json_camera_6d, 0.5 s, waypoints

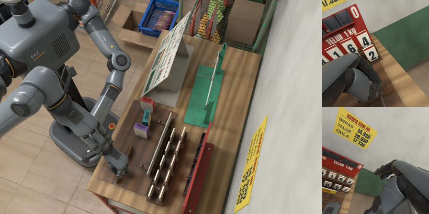R -204 77 871, 2 47 88, 79 53 -30, 96, tips 17 -13 122, 29 106 123, 6 107 125, -18 107 121. L -184 290 1262, -7 67 74, -94 -30 19, 7, tips 17 -34 124, 24 -57 126, 6 -57 124, -13 -40 59. Camera 1323, -2 -47 -88
{"right": {"position": [-0.204, 0.077, 0.871], "rotation": [0.608, -0.705, 0.365, 0.794, 0.528, -0.301], "gripper": 0.096, "thumb": [0.017, -0.013, 0.122], "index": [0.029, 0.106, 0.123], "middle": [0.006, 0.107, 0.125], "ring": [-0.018, 0.107, 0.121]}, "left": {"position": [-0.184, 0.290, 1.262], "rotation": [-0.342, 0.678, -0.651, -0.937, -0.296, 0.185], "gripper": 0.007, "thumb": [0.017, -0.034, 0.124], "index": [0.024, -0.057, 0.126], "middle": [0.006, -0.057, 0.124], "ring": [-0.013, -0.040, 0.059]}}

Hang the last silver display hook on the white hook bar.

{"right": {"position": [-0.204, 0.076, 0.872], "rotation": [0.608, -0.705, 0.366, 0.794, 0.528, -0.301], "gripper": 0.096, "thumb": [0.017, -0.013, 0.122], "index": [0.029, 0.106, 0.124], "middle": [0.006, 0.107, 0.125], "ring": [-0.018, 0.107, 0.121]}, "left": {"position": [-0.128, 0.200, 1.197], "rotation": [-0.328, 0.681, -0.654, -0.943, -0.281, 0.180], "gripper": 0.000, "thumb": [0.018, -0.051, 0.118], "index": [0.023, -0.048, 0.122], "middle": [0.006, -0.052, 0.121], "ring": [-0.013, -0.041, 0.057]}}
